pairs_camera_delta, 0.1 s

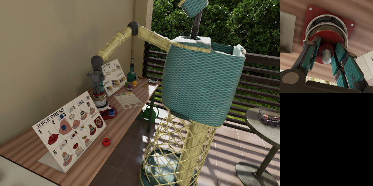R -321 -19 1233, -7 88 46, 32 -42 85, 35. Base. Camera 774, 8 -88 -47

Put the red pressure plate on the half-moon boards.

position x=+0 y=+0 z=+0 rotation rx=+0.0 ry=+0.1 rz=-0.1 grip=+15 | base forward=+0 left=+0 turn_left=+0.0
